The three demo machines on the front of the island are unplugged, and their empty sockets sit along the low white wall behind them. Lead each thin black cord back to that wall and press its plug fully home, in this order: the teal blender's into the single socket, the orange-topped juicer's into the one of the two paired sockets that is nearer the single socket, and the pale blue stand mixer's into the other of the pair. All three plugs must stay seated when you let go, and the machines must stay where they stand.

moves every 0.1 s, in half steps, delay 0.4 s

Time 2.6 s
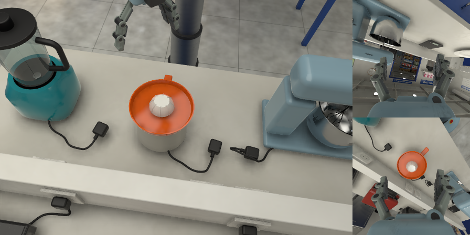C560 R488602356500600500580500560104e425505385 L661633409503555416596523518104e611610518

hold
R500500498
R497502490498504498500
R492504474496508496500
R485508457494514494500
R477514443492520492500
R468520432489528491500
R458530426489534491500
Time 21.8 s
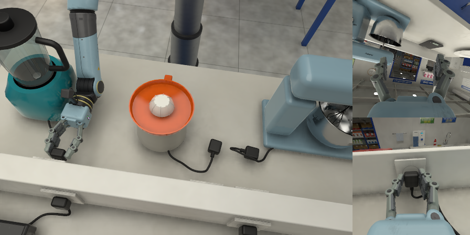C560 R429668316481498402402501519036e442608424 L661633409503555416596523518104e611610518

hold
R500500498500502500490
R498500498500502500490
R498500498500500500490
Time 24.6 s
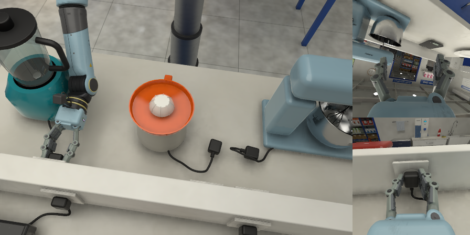C560 R428668312484509402401500516035e436605424 L661633409503555416596523518104e610610518

hold
hold
R502500500
R502498506
R503496518
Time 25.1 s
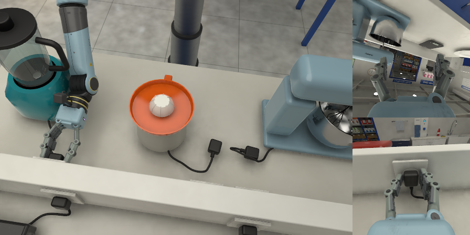C560 R428668313483510402402500517048e436605425 L661633409503555416596523518104e611610518

R506496530502500498500
R512490537504502498500
R528478534512508497500
R547466523520512497500
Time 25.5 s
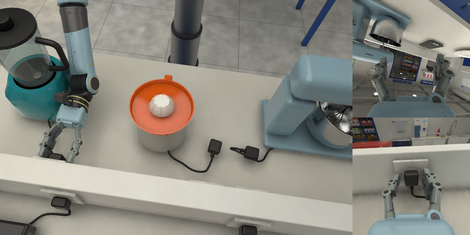C560 R429668314483510402402500517056e436605426 L661633409503555416596523518104e611610518

R565456512524510495500
R577452507526508494500
R582452503528508492500
R584452501528506492500
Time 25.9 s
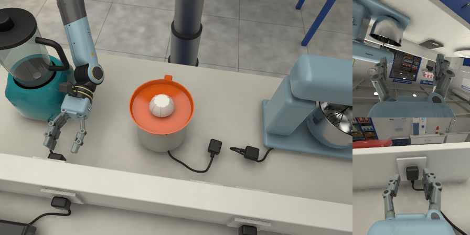C560 R432666321480514403402500520056e429603433 L661633409503555416596523518104e611610518

R586452501528504492500
R586456501530502492500
R588460503530502492500
R590464505530502492500
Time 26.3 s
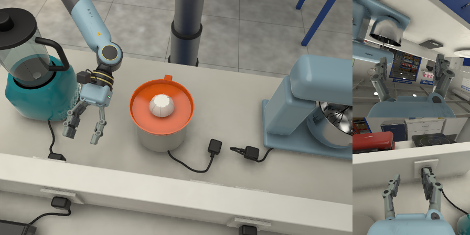C560 R447656323474534409404501528056e424600435 L661633409503555416596523518104e611610518

R594468504530502492500
R596470504527502490500
R597476506527502490500
R597480508529500490500
